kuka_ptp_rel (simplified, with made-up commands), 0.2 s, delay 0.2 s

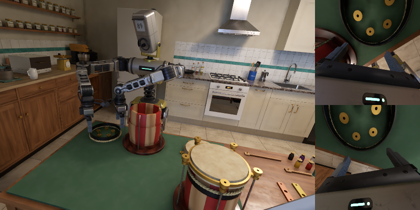R joints 86 36 -100 78 89 -77 -85, 522 -205 83, 0 0 -100, 79 61 0, 106. L joints 97 -2 -116 81 102 -66 27, 414 -64 83, 0 0 -100, -79 -61 0, 108. Torso joints 475. Base. Camera 1272 341 572, -91 -19 -36, -23 97 8

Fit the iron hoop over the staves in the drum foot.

R: PTP_REL {A1 -1.79, A2 -0.54, A3 -0.24, A4 -0.88, A5 -1.04, A6 1.57, A7 -0.02}
L: PTP_REL {A1 -2.02, A2 -0.58, A3 -0.89, A4 -1.29, A5 -1.38, A6 1.08, A7 -0.03}
